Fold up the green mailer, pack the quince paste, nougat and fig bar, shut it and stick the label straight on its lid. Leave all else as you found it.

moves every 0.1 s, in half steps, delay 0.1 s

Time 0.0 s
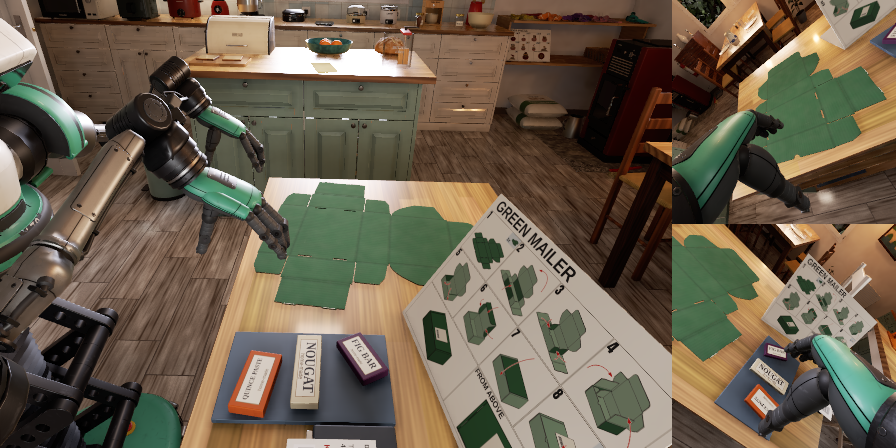C532 R468592382499600500599501512096t515488623i521606624m504606625r487607622l472604602e429571299 L446599470500600501401500487096t515512623i521394624m504394625r488393622l472396602e371598517

hold
R498500501
R498502507505500504500
R492506516513502508500
R487510527524504512500e496504495
R479512540533506518500e495504494
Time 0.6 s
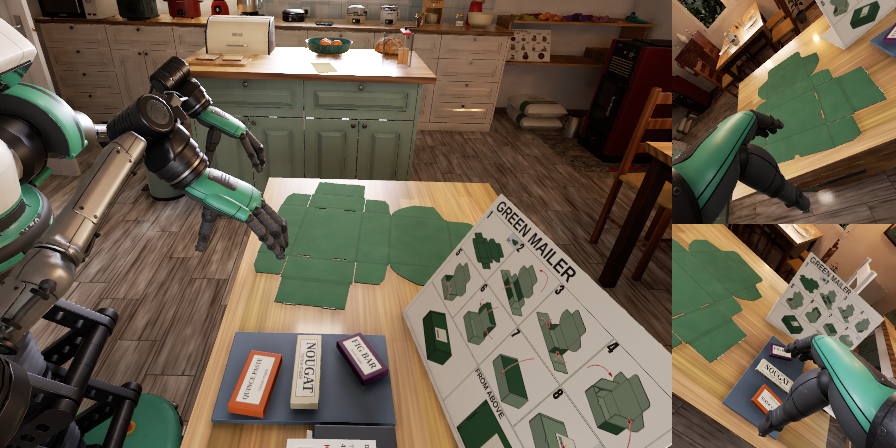C532 R467594385495599508599504511096t515488623i521606624m504606625r487607622l472604602e429572299 L446599470500600501401500487096t515512623i521394624m504394625r488393622l472396602e371598517

R475510550540510525500e496508491
R468508561549514533500e496512491
R462502567558518542500e494512492
R457490571565522552500e491516487
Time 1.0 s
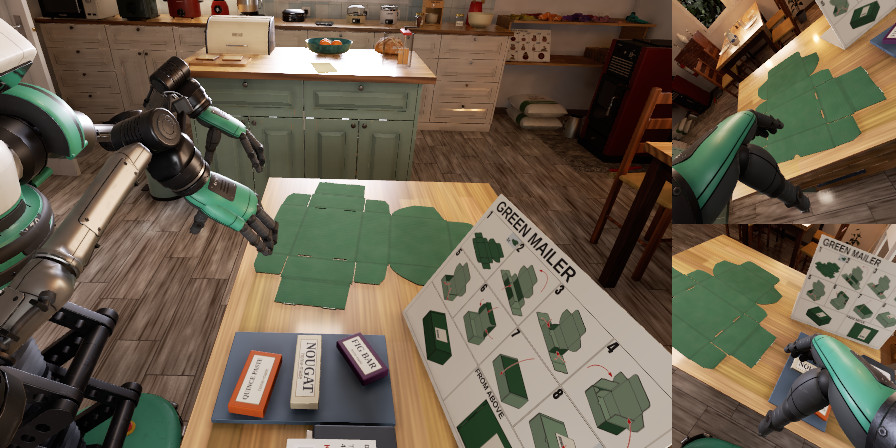C532 R460595399476588542597524506096t515488623i521606624m504606625r487607622l472604602e428573298 L446599470500600501401500487096t515512623i521394624m504394625r488393622l472396602e371598517

R456476572570528563500e491520487
R459460569576534573500e488520484
R468444565578540587500e488522484
R483426555580544600500e487520485 L500498500
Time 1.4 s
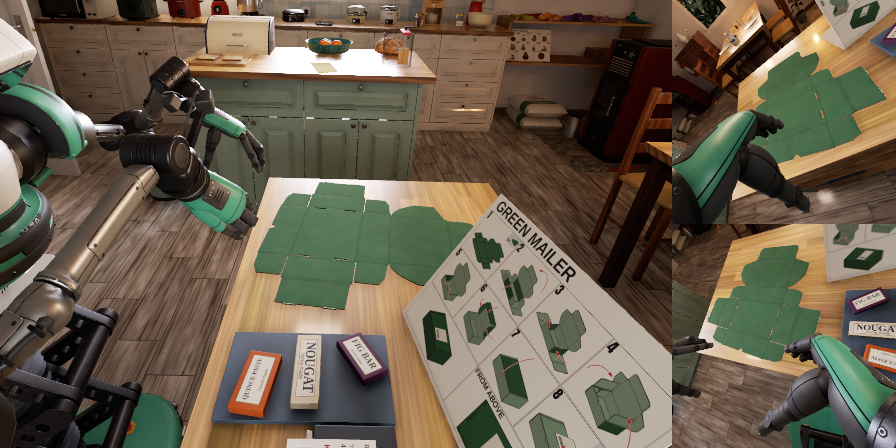C532 R451586415459537583576565509096t515488623i521606624m504606625r487607622l472604602e426577295 L446599470500600501401500487096t515512623i521394624m504394625r488393622l472396602e371598517

R504414539580546610500e485522483
R528408522580548620500e485522486
R554414500580548630500e484522485
R575424480580546637500e484520485
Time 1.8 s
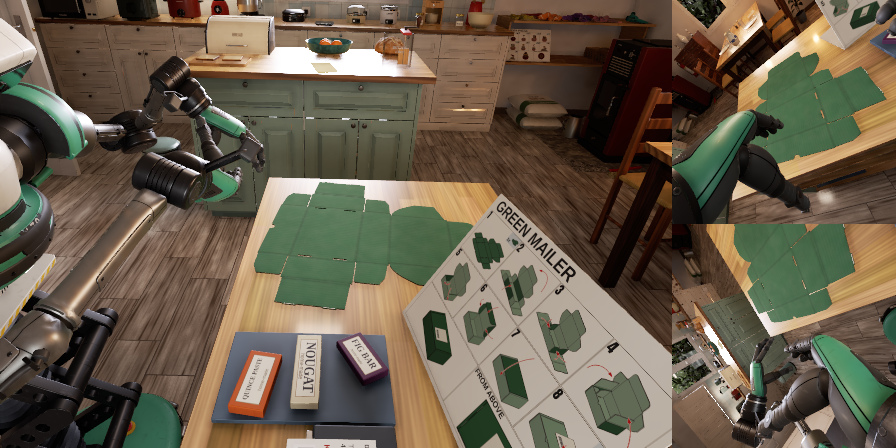C532 R457565421493462592513591539096t515488623i521606624m504606625r487607622l472604602e423581292 L446599470500600501401500487096t515512623i521394624m504394625r488393622l472396602e371597517

R588442465579542643500e484520485
R591460456579536643500e486514488
R589486450581534642500
R588520444578534641500
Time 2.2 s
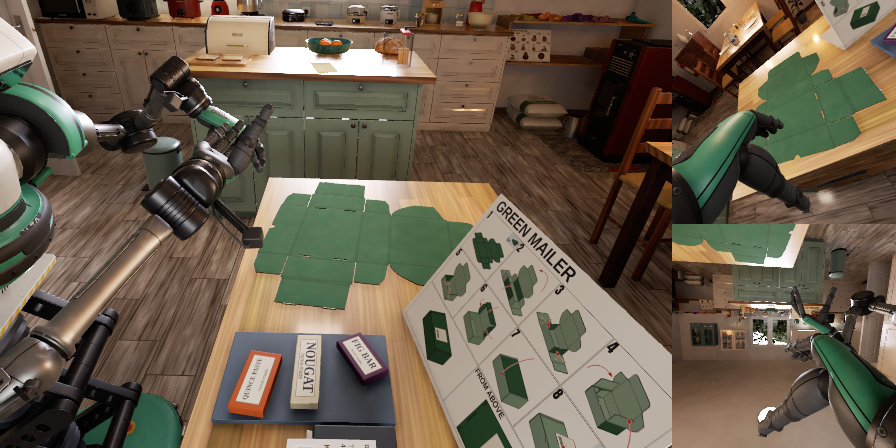C532 R478556411566450556459537583096t515488623i521606624m504606625r487607622l472604602e420584290 L446599470500600501401500487096t515512623i521394624m504394625r488393622l472396602e371598517

R582550440576534638500
R573576437574538632500e491508491
R557598436569542625500e492504493
R538612437563544617500e492502493
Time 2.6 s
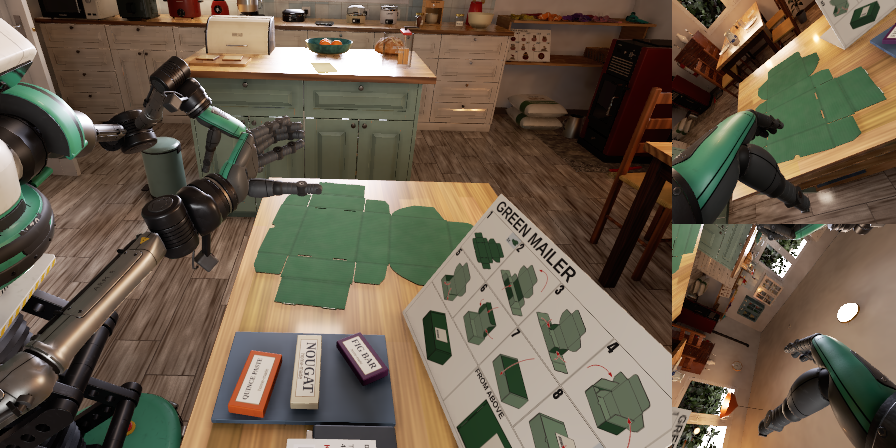C532 R494573397597514521486458590096t515488623i521606624m504606625r487607622l472604602e419585288 L446599470500600501401500487096t515512623i521394624m504394625r488393622l472396602e371598517

R520620439556546608500e491502491
R502620442549548598500e492504493
R486614446542548588500e494504495
R475604452533548580500e495502496
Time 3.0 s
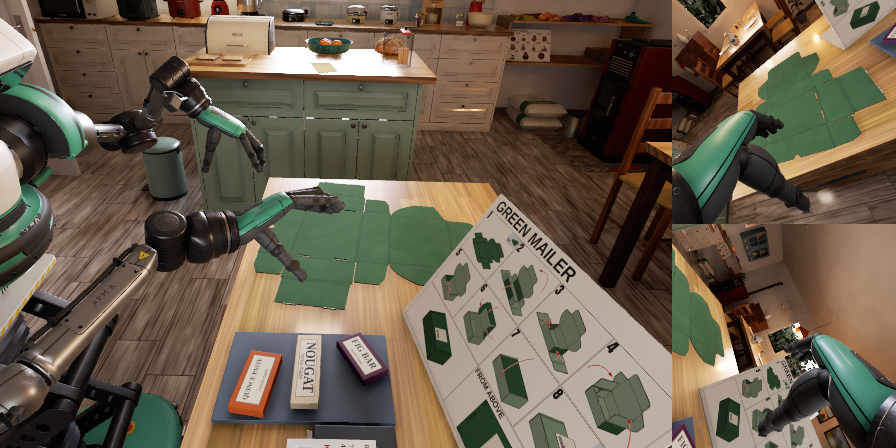C532 R495599385570571509551442563096t515488623i521606624m504606625r487607622l472604602e417586286 L446599470500600501401500487096t515512623i521394624m504394625r488393622l472396602e371598517

R467592458526544570500e496500498
R463578463520540557500e497502500
R463564470514534547500e499502498
R468548476510528537500e499500498
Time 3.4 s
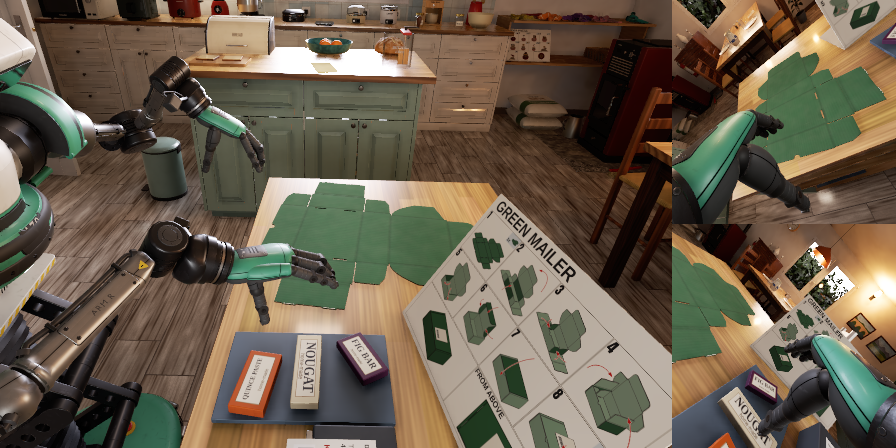C532 R486617377536593506587464535096t515488623i521606624m504606625r487607622l472604602e416586286 L446599470500600501401500487096t515512623i521394624m504394625r488393622l472396602e371598517

R474534482507520527500e499498498
R483520487502514516500
R492508493500506507500
hold
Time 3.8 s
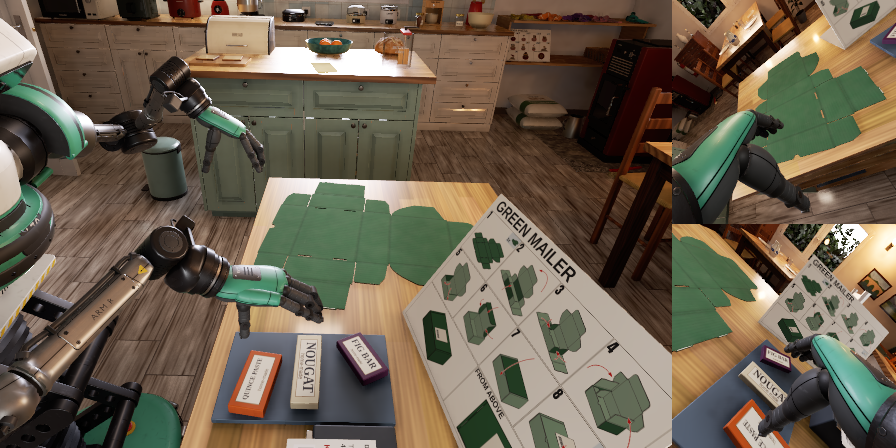C532 R482622374524597506594476524096t515488623i521606624m504606625r487607622l472604602e416586285 L446599470500600501401500487096t515512623i521394624m504394625r488393622l472396602e371598517

R500500500
hold
Lm500501500r500501500
L523500511499506496500t500494501i500506501m500506500r500506500l500504502
L559500526499518488500t500489501i500511501m500512500r500512500l500509504
L585506539498526484500t500489501i500512501m500512500r500512500l500508504
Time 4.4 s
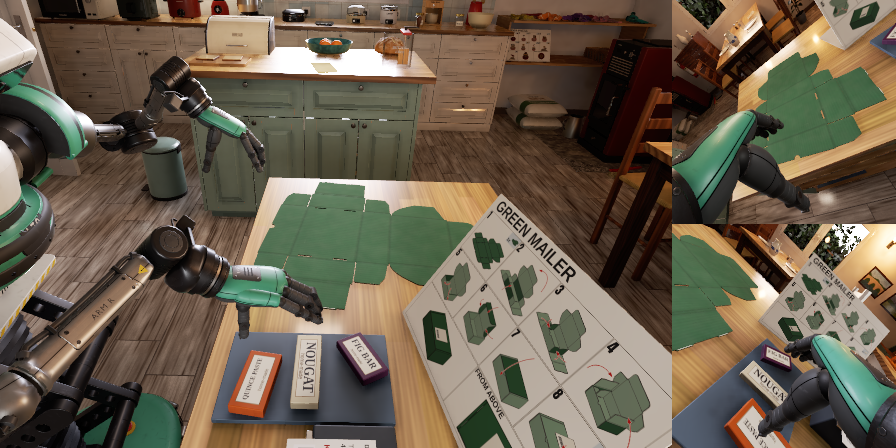C532 R482622374524597506594476525096t515488623i521606624m504606625r487607622l472604602e416586285 L449599471502600500401502490096t515509624i521398625m504397625r488397622l472398603e371598517

L592514544497528482500t500487500i500512500m500512500r500512500
L577540538499526481500t500488500i500511500m500512500r500512500l501505503
L552570527499526481500t500488500i500511500m500512500r500512500l501510503
L525594514499528481500t500487500i500511500m500512500r500512500l500510503
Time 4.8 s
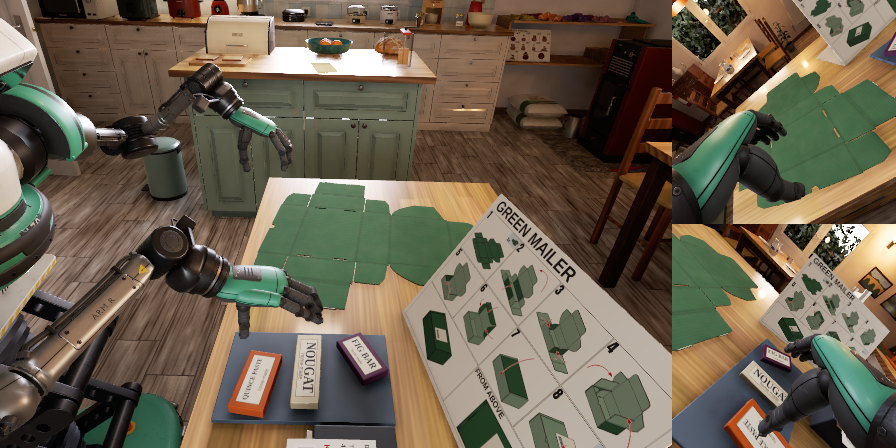C532 R482622374523597506594476525096t515488623i521606624m504606625r487607622l472604602e416586285 L466604479513599498401513509065t515493624i521414626m504413625r488413622l472406607e369603515

L508602507499528481500t500499500i500503500m500504500r500505500l500510501
L500580503499520486500t500491499i500504499m500502499r500505500l499506499
L498540501t499500500i500503500m500503500l500496499
Lt500497500i500505500m500505500r500504500l500498499
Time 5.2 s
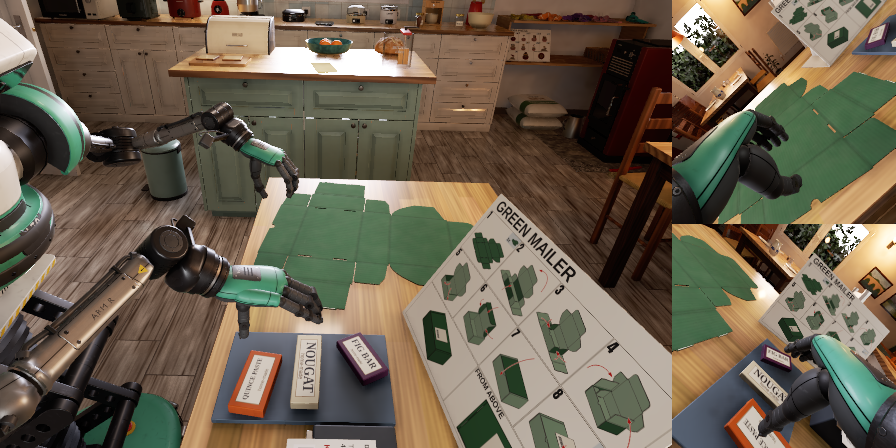C532 R482622374524597506594476525096t515488623i521606624m504606625r487607622l472604602e416586285 L469622480523597494406523526049t515485624i521421625m504420625r488422622l473420610e359609514

L500498500499500498500t500497500i500504500r500503500l500501499
Lt501490499i500504500m500501500l500508499
L499500498500500500500t502477496i500510498m500504499
Lt500498500i500501500m500501500l500501500
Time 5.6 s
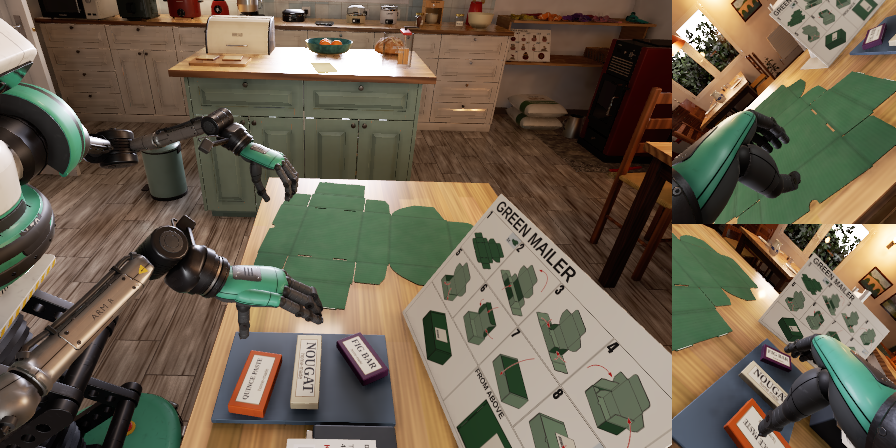C532 R482622374524597506594476525096t515488623i521606624m504606625r487607622l472604602e416586285 L469622480524597493407525526038t515478624i521426625m504425625r488425622l473421609e359609514

Lt499506501i500498500l500501500
L500498500 B501503499
B503511497
L500500503 B506523495
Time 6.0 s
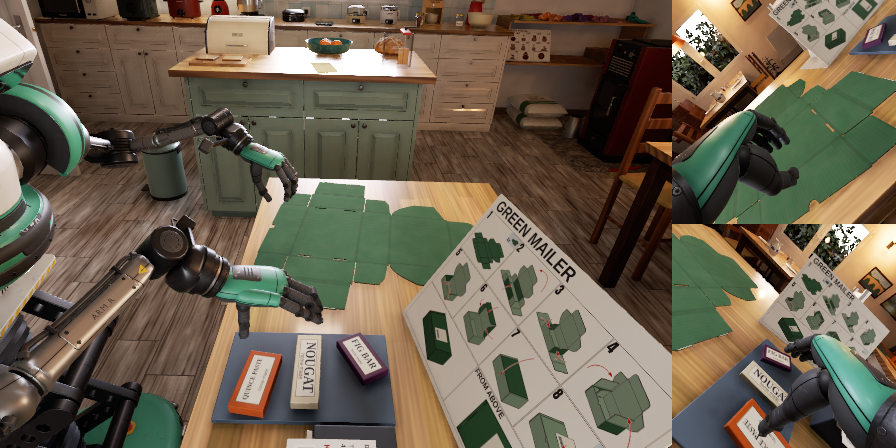C532 R482622374524597506594476524096t515488623i521606624m504606625r487607622l472604602e416586287 L469622480523597494406524526038t515479624i521426625m504426625r488425622l473423609e359609516

B509536492
B513546489
B515554487
B517560486
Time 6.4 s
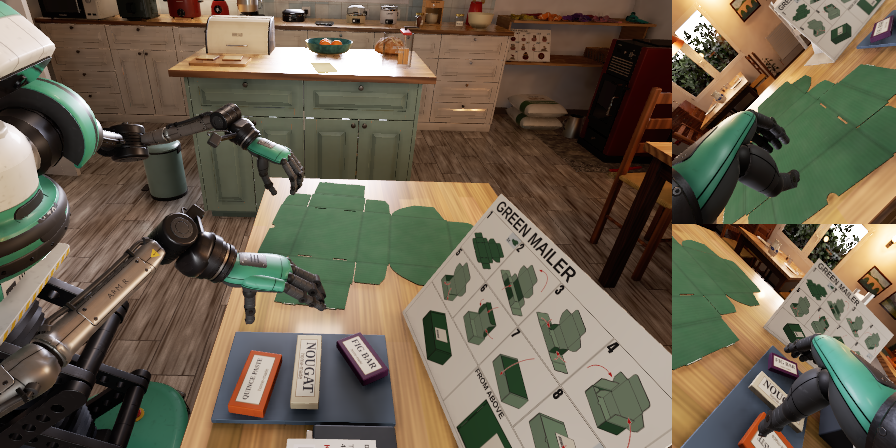C532 R484622387524597506594476522096t515488623i521606624m504606625r487607622l472604602e415586303 L473622493523597493407524528039t515480624i521426625m504426625r488425622l473423609e366609533

B518565485
B519567484
B518566484
B517563485
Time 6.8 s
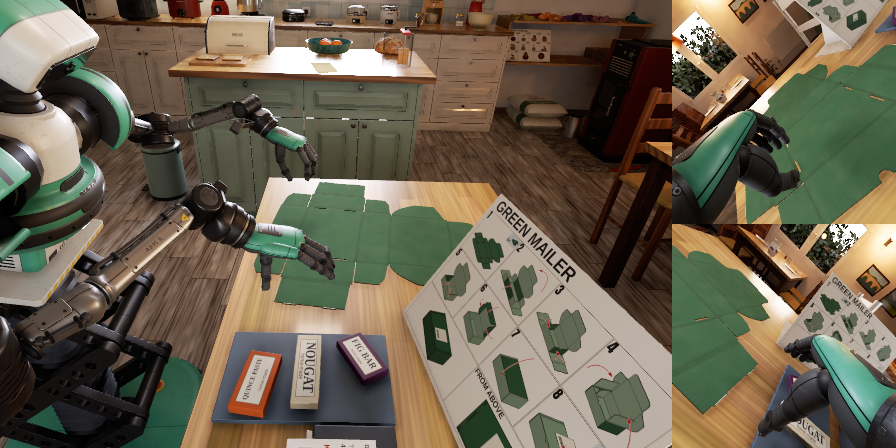C532 R488622411524597504595476518096t515488623i521606624m504606625r487607622l472604602e415586327 L483622518523597492409524533039t515480624i521426625m504426625r488425622l473423609e376609560

B516559486
B514553487
B512544489
B509533492
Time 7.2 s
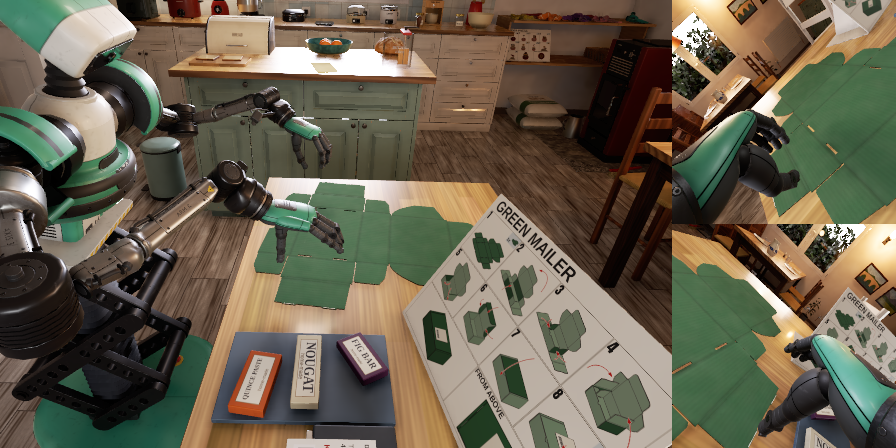C532 R492622427524597503596476514096t515488623i521606624m504606625r487607622l472604602e416586347 L490622534522597491410524536039t515480624i521426625m504426625r488425622l473423609e386609581

B506521495
B503510498
hold
hold
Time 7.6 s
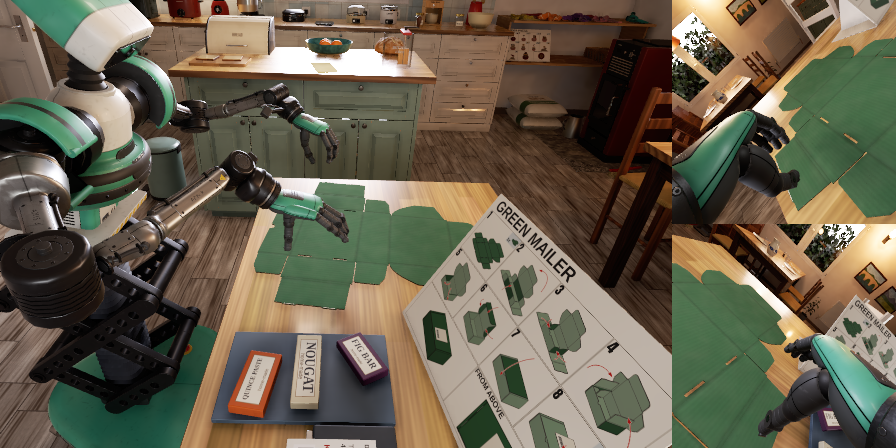C532 R494622433524597503596476513096t515488623i521606624m504606625r487607622l472604602e417586353 L493622540522597491410524537039t515480624i521426625m504426625r488425622l473423609e388609587

hold
hold
hold
hold
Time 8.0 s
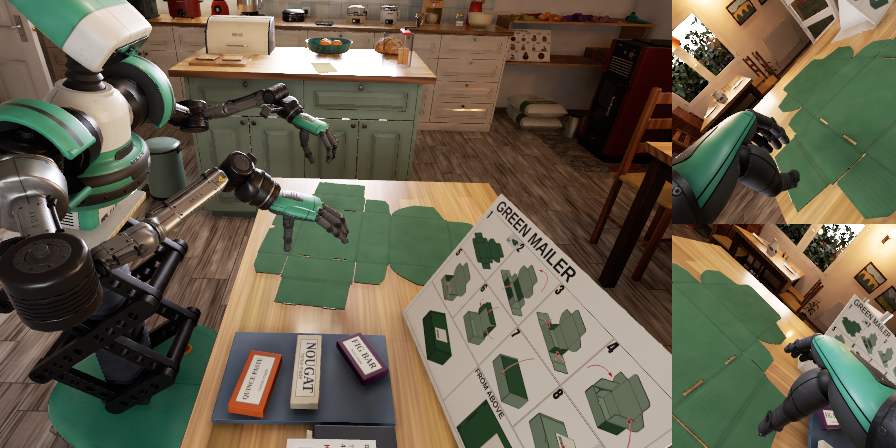C532 R493622433524597503596476513096t515488623i521606624m504606625r487607622l472604602e417586353 L493622540522597491410524537039t515480624i521426625m504426625r488425622l473423609e388609586

hold
R487508499t500502501i500498501m500498500r500498500l500499501 L496508498
R477516502t500507501i500493501m500492500r500492500l500495503 L494520499
R471522501t500511501i500489501m500488500r500488500l500492504 L494526499
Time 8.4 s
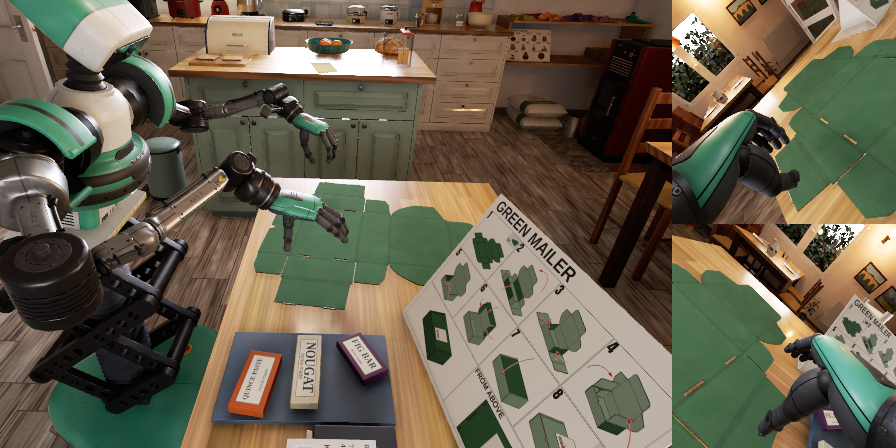C532 R492624433524597503596476513096t515489623i521605625m504605625r487605622l472604603e416587352 L493624539522597491410524537039t515480624i521426625m504426625r488425622l473423609e387609586

R471522501t500512501i500487500m500488500r500488500l500492504 L494524499
R471524501t500512500i500489500m500488500r500488500l501492504 L493522498
R471522501t500512500i500488500m500488500r500488500l501493503 L492524499
R471522501t500511500i500488500m500488500r500488500l501491502 L494524499
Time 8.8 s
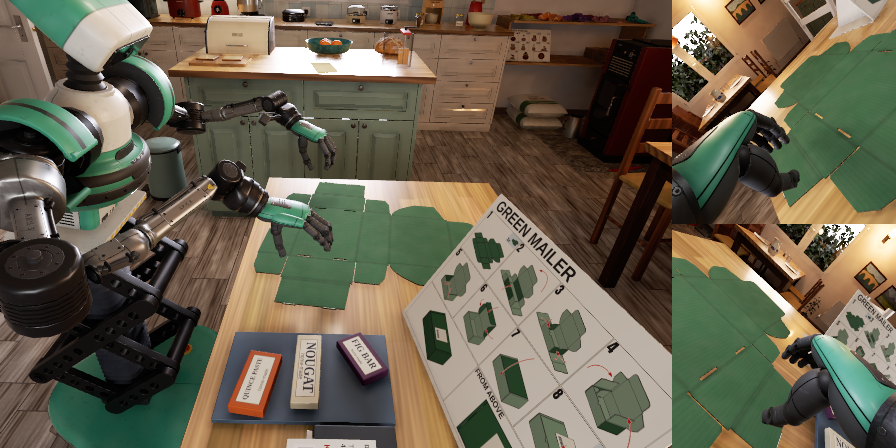C532 R486628433524597503596476513071t515504625i521589625m504590625r488590622l472594607e413588351 L492629539522597491410524537039t515480624i521426625m504426625r488425622l473423609e385611586

R471522501t500512500i500488500m500488500r500488500l500488501 L494524499
R473524500t500501500i500500499m500499500r500494500 L494524499
R473522500t500509499i500496499m500498499r500495500l499493500 L492524499
R471524501t500499500i500497500m500498500r500498500l500499500 L492524499
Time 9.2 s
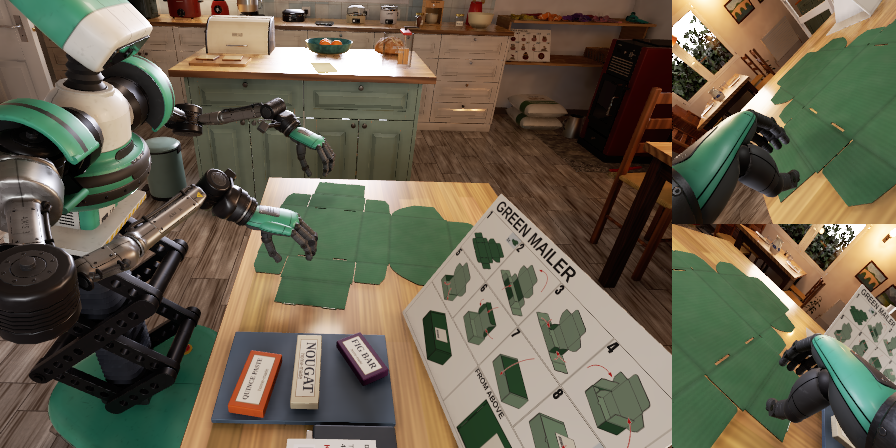C532 R480633433524597503596476513052t515514624i521580625m504581625r488578622l472580609e410590349 L490634539522597491410524537039t515480624i521426625m504426625r488425622l473423609e382612585

R472522503t500504500m500495500r500497500l500497500 L490524497
R475524503t500503500m500496500 L490524497
R476526505t500510499i500497500m500499500 L490522497
R478530506t501522495i500489498m500495499 L489522495
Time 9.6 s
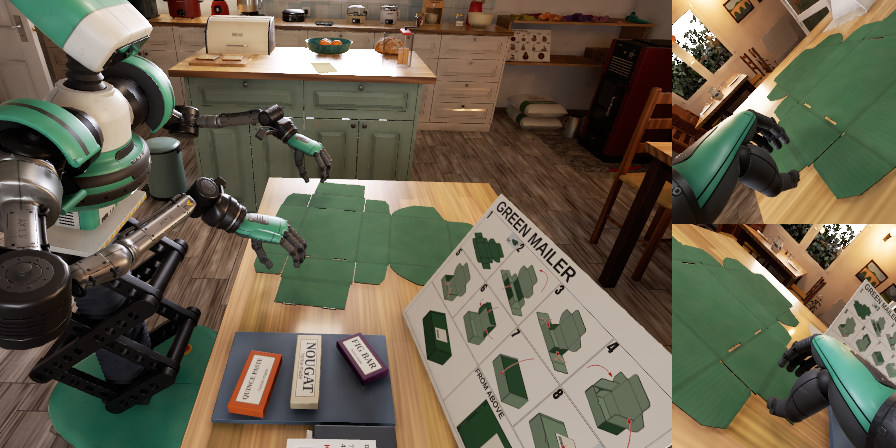C532 R475638434524597503596476513043t515518624i521575625m504576625r488575622l472577609e408592349 L489639539522597491410524537039t515480624i521426625m504426625r488425622l473423609e380614585

R483528507t500502500i500498500m500499500 L489520495
R491518504t500494501i500502500 L493514498
R497506502i500506501 L497504500
hold
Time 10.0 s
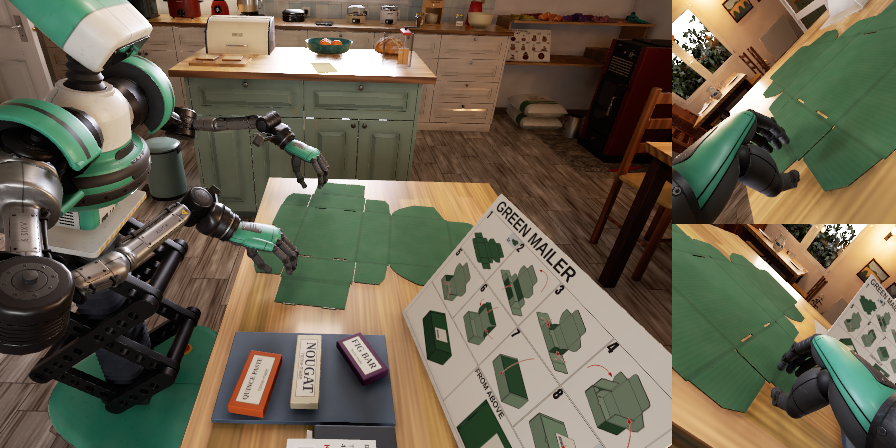C532 R472642435524597503596476513035t515523624i521572625m504574625r488575622l472577609e408594349 L487642538522597491410524537039t515480624i521426625m504426625r488425622l473423609e378615584

hold
R499518506 L501518494
R499532508e508510507 L500532490
R500528507 L500528490
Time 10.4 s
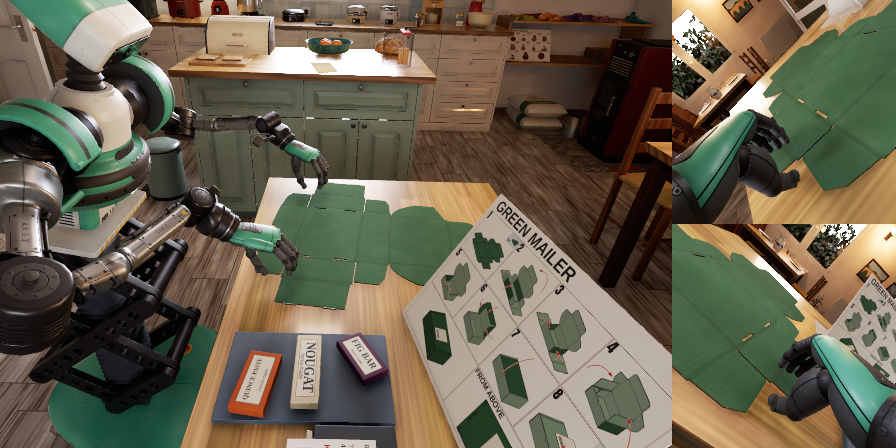C532 R472645436524597503596476513040t515520624i521574625m504575625r488575622l472577609e409595350 L487645537522597491410524537039t515480624i521426625m504426625r488425622l473423609e378616584

R501516502
Rt502498501
Lt503503501
R504514499500500500500t503496501 L502516496t504503501
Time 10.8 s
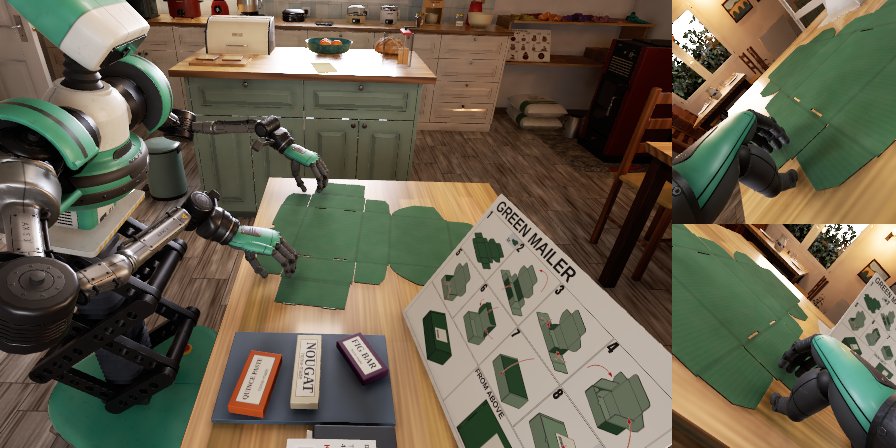C532 R471645436524597503596476513038t513522624i521574625m504575625r488575622l472577609e409595350 L487645537523597491410524537038t513479624i521426625m504426625r488425622l473423609e378616583

R505510506 L501512492
R508506514t504495501 L501508484t505504501
R509504519 L500508480
R505504516t506496502 L499508481t506504501
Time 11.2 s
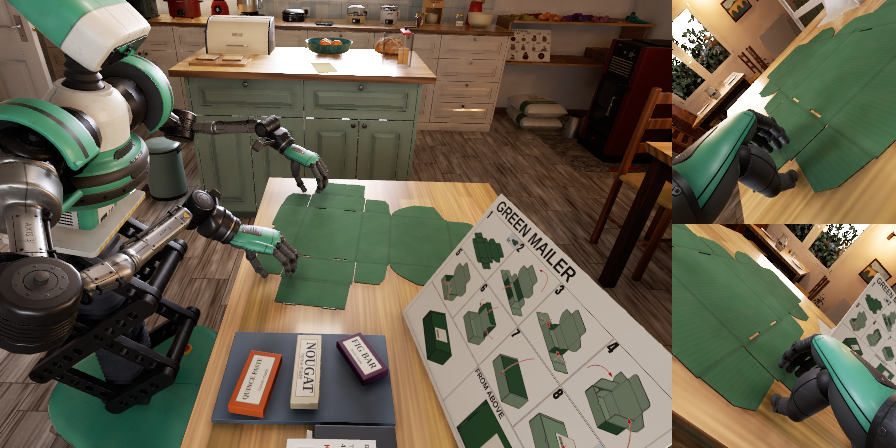C532 R472645438523597503596476514040t512520624i521574625m504575625r488575622l472577609e411596352 L487645534522597492410524537038t513480624i521426625m504426625r488425622l473423609e379617583

R501506509t507496501 L498508487t506504501
R501506504t507496501 Lt507504501
Rt507496501
Rt507496501 Lt508504501
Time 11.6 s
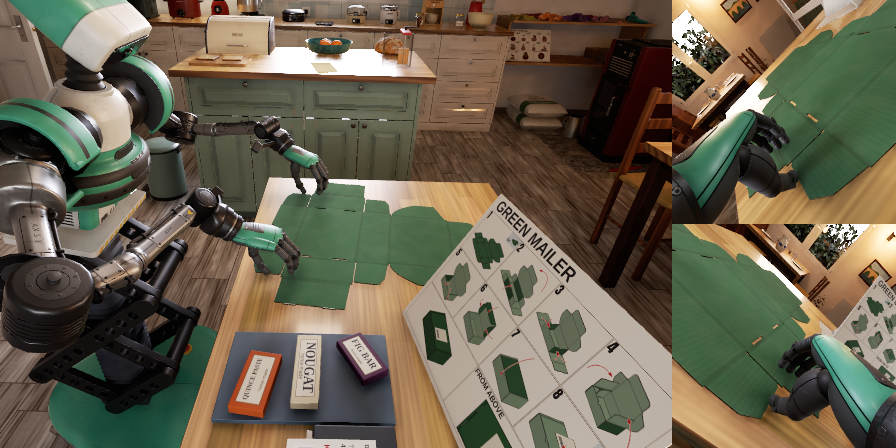C532 R472645439524597503596476514040t513519624i521574625m504575625r488575622l472577609e412596352 L487645533523597492410524537039t513480624i521426625m504426625r488425622l473423609e379617582

R500506503t508496501
R501496504 L499500496t509504501
R500488507t509496501 L498492497
R500488520 L499492508t509503501
R502490533t509502500 L498494524497498500500
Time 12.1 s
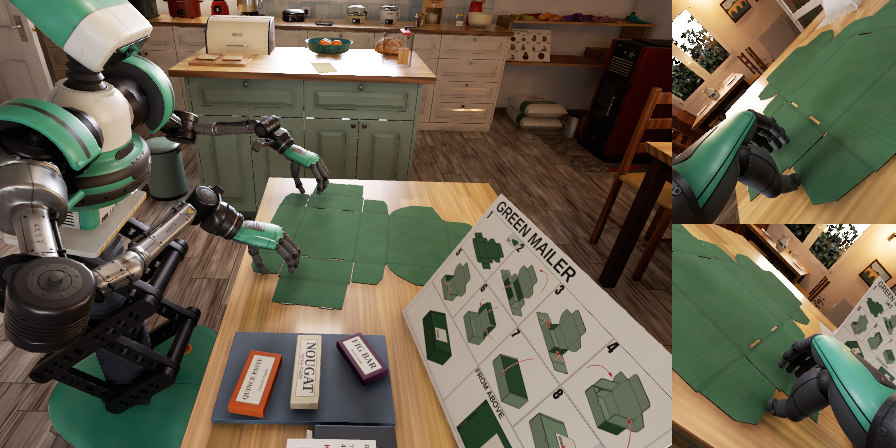C532 R473644440524597503596476514047t514513625i521574625m504575625r488575622l472577609e413596353 L487644534522597492410524537044t514486625i521426625m504426625r488425622l473423609e379616583

R501496546t509505499 L498498538t509498500
R503496552502500499500t509507499 L500498544t509496500
R502498550t509508499e539514536 L501500542500498500500t509494500
R503496542t509509499 L499498533t509494500
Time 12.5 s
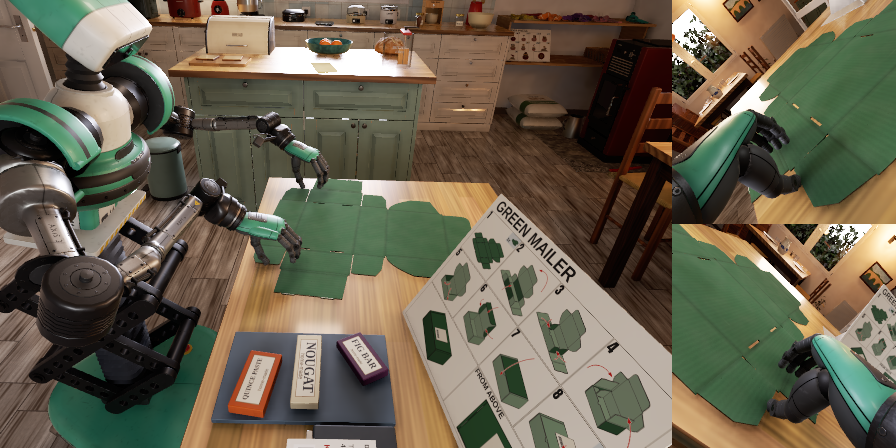C532 R473643449524597503596476514045t513514625i521574625m504575625r488575622l472577609e420600360 L487644543523597492410524537045t514486625i521426625m504426625r488425622l473423609e376613585

R501488529t510509499 L499490518498498501500t510493499
R500478517503500500500t510509499 L497480502t510493499
R502466513t511509499 L497468490t510493499
R502460516t511509499 L497460482t510493499
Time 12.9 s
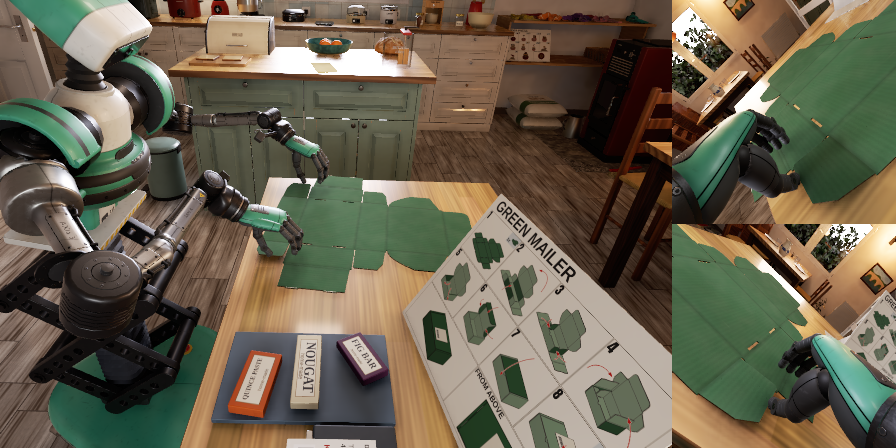C532 R473640452524597503596476514043t513517624i521574625m504575625r488575622l472577609e423600362 L487640545522597492410524537042t514483625i521426625m504426625r488425622l473423609e376611586

R500458524t511509499 L497458475t511493499
R502458530t511509499 L496462471t511492499
R504462536 L497468465
R505470531t512508500 L496474468
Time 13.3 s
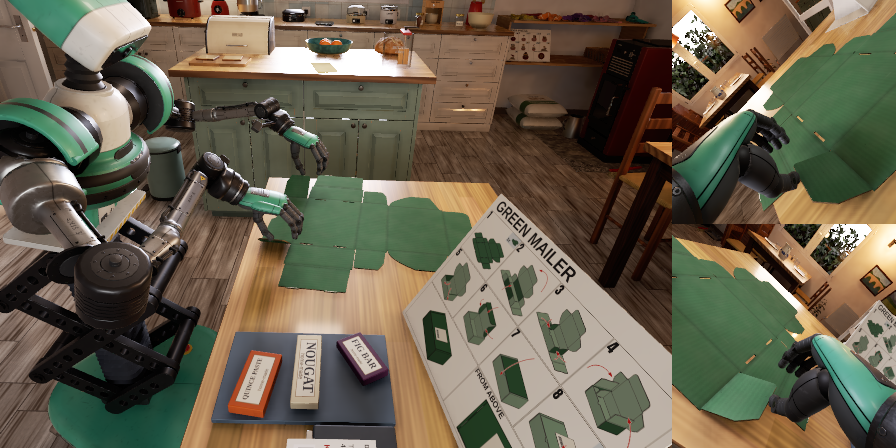C532 R473631457524597503596476515040t514520624i521574625m504575625r488575622l472577609e428598367 L486631541523597492410524537041t514482624i521426625m504426625r488425622l473423609e378609588

R502484496 L501484502t511493499
R498500457e469484458 L507500540t510493499
R496528436t500500501 L511528559t503498500
R492552441t492495500 L506552555t493504501
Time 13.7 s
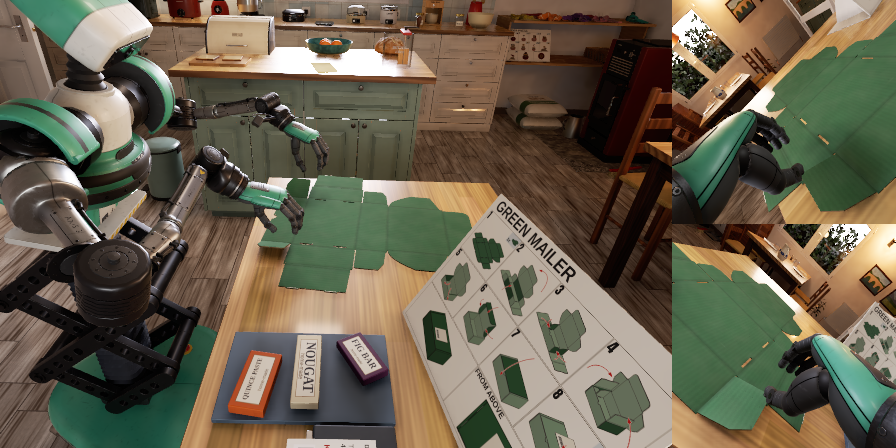C532 R474631452524597504596476514033t525526624i521574625m504575625r488575622l472577609e424596361 L487631546522597491410524536034t524475623i521426625m504426625r488425622l473423609e377608588

R494568468t491493500 L502568533t491505501
R500566493t493495500 L500566507t492504500
R505544516 L498544484
R504516529 L497516472t499501500
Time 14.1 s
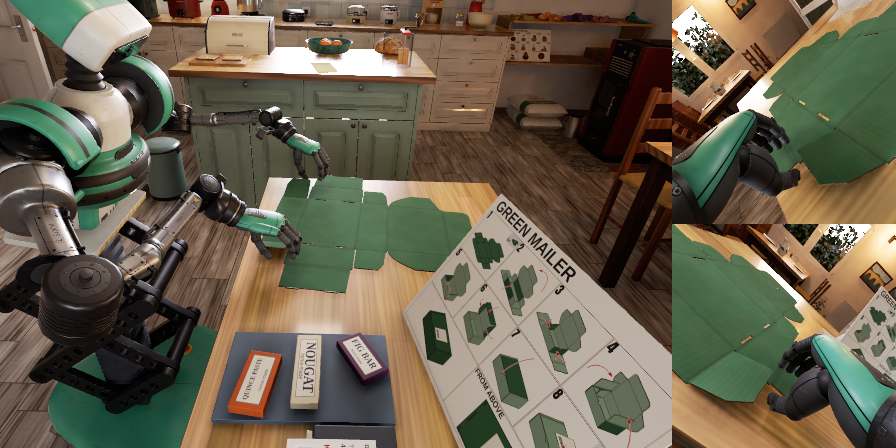C532 R473644449524597504596476514040t515519625i521574625m504575625r488575622l472577609e419601359 L487644548522597491410524536039t515480624i521426625m504426625r488425622l473423609e374612586

R503490528 L497490472
R502476523e524496520 L495478476
R503468525e528490522 L497468475
R504462532 L495462466
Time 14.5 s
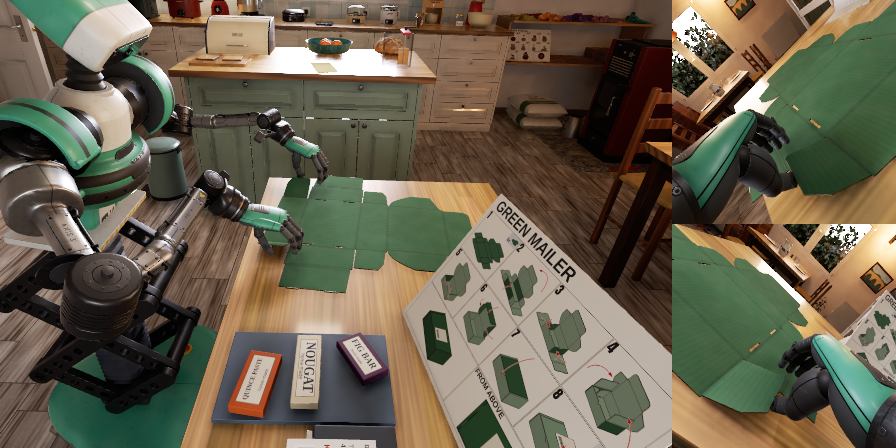C532 R474640454524597504596476514040t514519625i521574625m504575625r488575622l472577609e424601364 L486640544522597491410524536039t514481624i521426625m504426625r488425622l473423609e376613586

R505462544 L494462455t501500500
R506466555 L493466446
R506474560 L492476441
R507484557t502500500 L492488441t503500500
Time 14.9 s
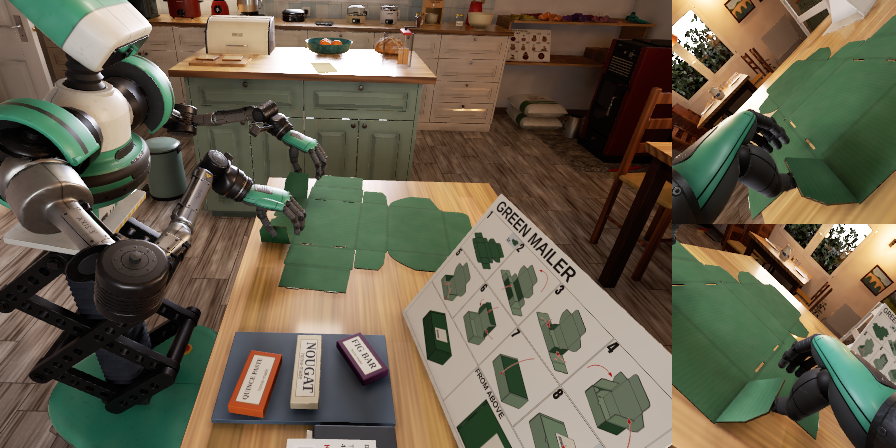C532 R475633464524597504596476514040t514519625i521574625m504575625r488575622l472577609e432601374 L485633534522597491410524536039t514481624i521426625m504426625r488425622l473423609e380613585

R503494538 L496494461
R502498516
Rt502500499
hold
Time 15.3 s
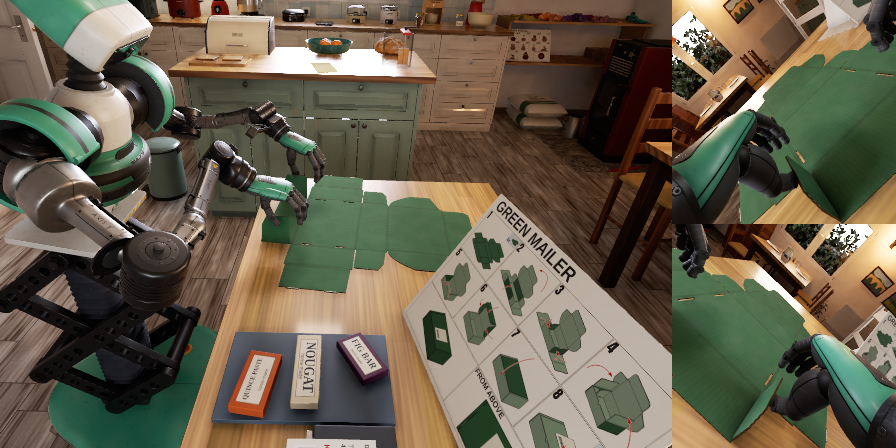C532 R475632469524597504596476514040t514519624i521574625m504575625r488575622l472577609e435602379 L485633529522597491410524536040t515481624i521426625m504426625r488425622l473423609e382614584

R500500503t502500500 L498500497t502499500
R502502516506500498500 L497502482493500500500
R502504530513500498500e503508510 L495504469484500502500
R502508533525500497500e495514504 L496506468475500503500
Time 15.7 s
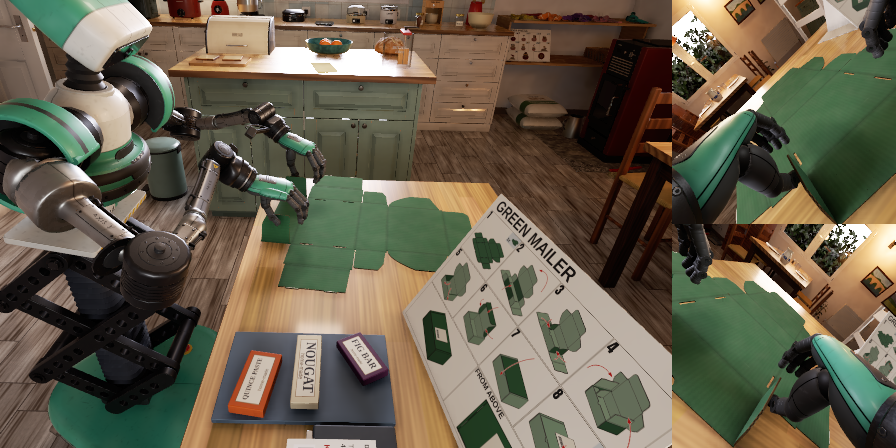C532 R476633472525597508596475513041t515519624i521574625m504575625r488575622l472577609e435603380 L484633525522597486410525535040t515481624i521426625m504426625r488425622l473423609e382616583

R502510530532500496500 L497510472471500504500
R502514523535500497500 L498514477466500505500
R503516520534500495500 L496516478466500505500
R503524518529500496500t501501500 L497522482471498504500
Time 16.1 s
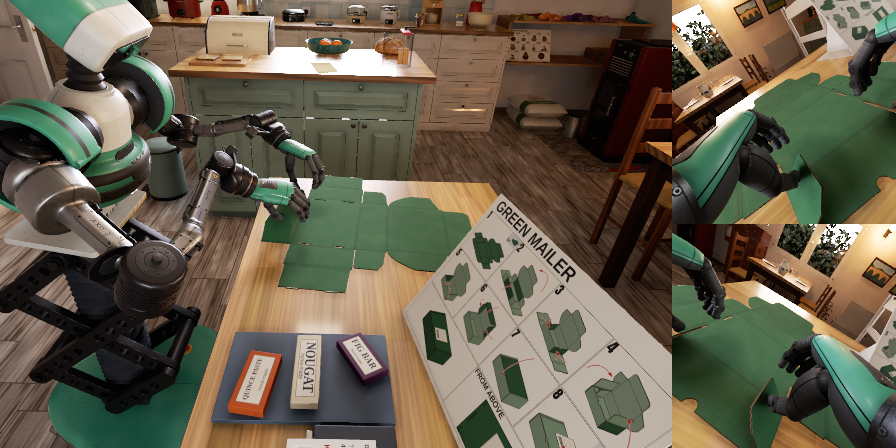C532 R476635478527592529595470507041t515519624i521574625m504575625r488575622l472577609e431608378 L484636519519592465409530529040t516481624i521426625m504426625r488425622l473423609e379620580

R502528516523500498500 L498528484477498502500
R502530513513500498500 L498530487486500501500
R501528509506500498500 L497528490t500500501
R500520507 L498520494500500500500
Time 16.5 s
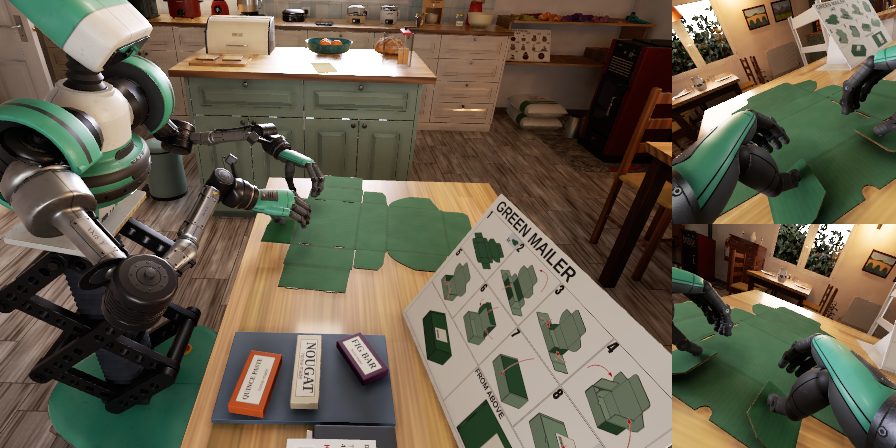C532 R477641482528588539595468503040t516519624i521574625m504575625r488575622l472577609e428613377 L483641516518587455409532525039t516480624i521426625m504426625r488425622l473423609e376624577

R500502500 L500504500
R499462491494500499500e512478496 L501464509506498498500t499501500
R497426480492502499500e521460492 L503426520509498496500
R495410462489502498500t499500500e517452480 L504408536511498495500
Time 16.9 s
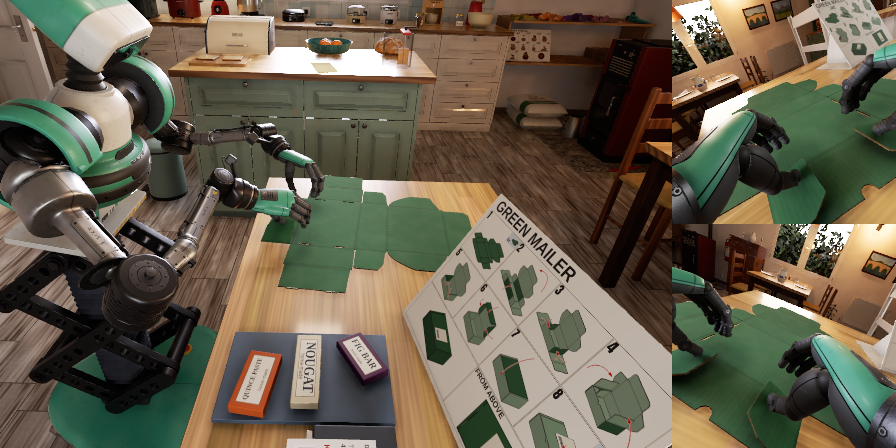C532 R477634480529588537595468504040t516520624i521574625m504575625r488575622l472577609e430609376 L483635518520589458409532525039t516481625i521426625m504426625r488425622l473423609e377622579

R496418446487502499500e505454466 L508418551510498497500
R511436433487502499500t499499500e490456455 L525438561510498497500
R529458427489502498500e481458450 L547460565512498496500
R553482430489502498500e479466454 L570482555511498495500
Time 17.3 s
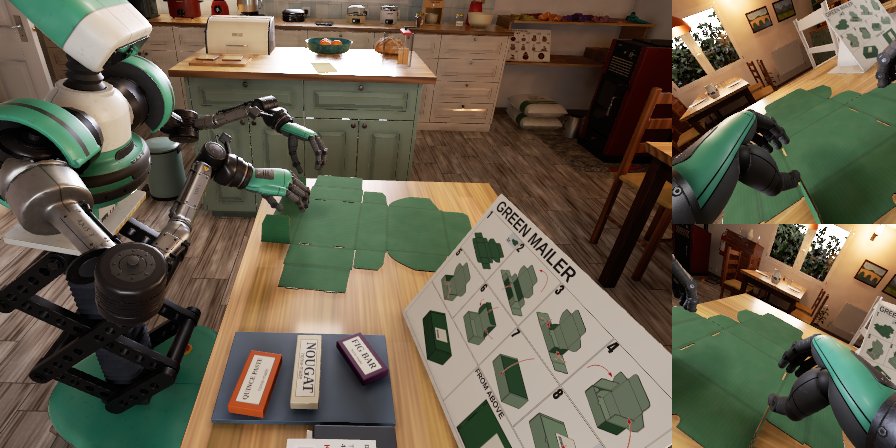C532 R480621465530591528594467505040t515519624i521574625m504575625r488575622l472577609e428600368 L490621531523591467409533527040t515481625i521426625m504426625r488425622l473423609e382615584

R572498435487502499500e485474469 L586498544511498495500
R585506443487502499500e491480481 L595506535511498495500
R587510449489502498500e497486492 L596510529511498495500
R587514454489504498500e503490500 L596514524511496495500
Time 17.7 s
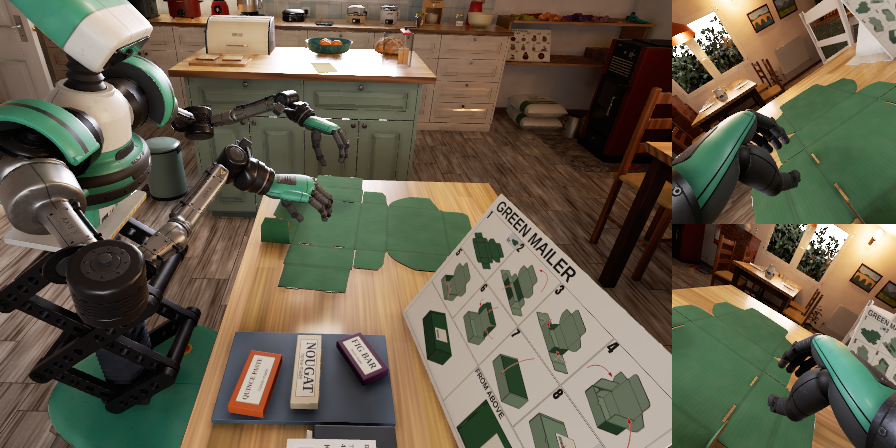C532 R495622455531593521594467507040t515519624i521574625m504575625r488575622l472577609e426596363 L507622538525593473410533528040t515481625i521426625m504426625r488425622l473423609e396613582

R589516455489504498500e508490504 L597518521511496495500
R588520458489502498500 L597522521511496495500
R588522458489502498500 L597526521511498495500
R585528460490502497500 L595530518511498495500
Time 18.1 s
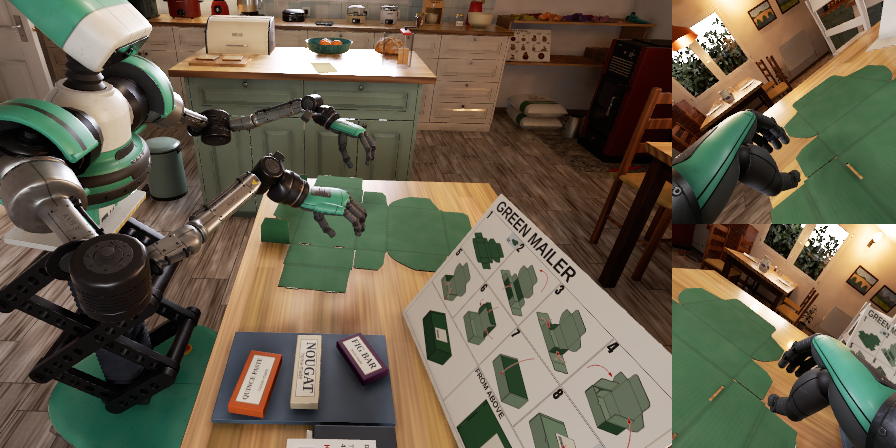C532 R513626446532594513594467508040t515519624i521574625m504575625r488575622l472577609e428595365 L527626543528594480410533529040t515481625i521426625m504426625r488425622l473423609e412614573

R580538464489502495500 L588540515512496493500
R558560478488502497500 L564562506512496493500
R531574492489502498500 L536576498511496495500
R511556502493502498500e506518515 L512558496508498497500
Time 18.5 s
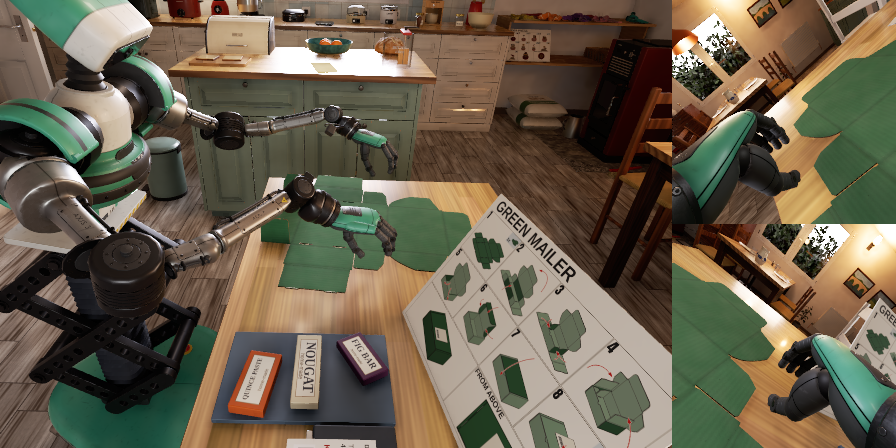C532 R526637440533594505594467509040t515519624i521574625m504575625r488575622l472577609e431598370 L540638545531594487411534530040t515481625i521426625m504426625r488425622l473423609e421614565

R502522503
hold
R497498500500500500500 L499498498
hold
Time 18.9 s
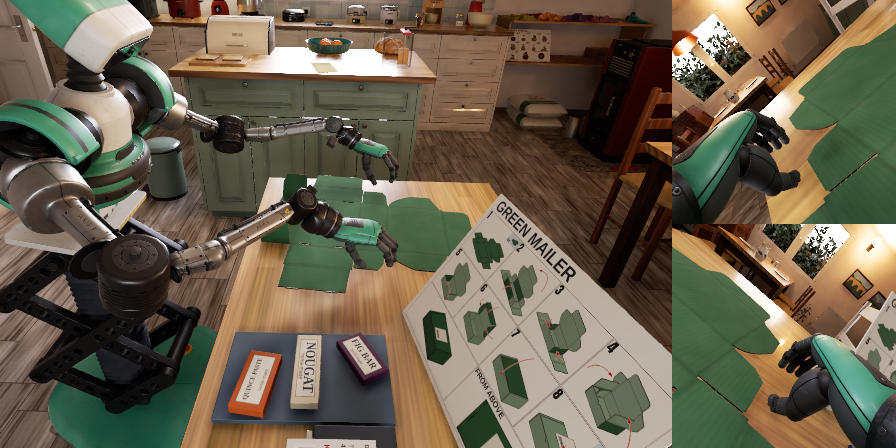C532 R526640440534594504593466509040t515519624i521574625m504575625r488575622l472577609e431599371 L541640545532594489411534530040t515481625i521426625m504426625r488425622l473423609e421615564

hold
R496518508 L494518492
R493532515 L488534484
R497528520 L490530480
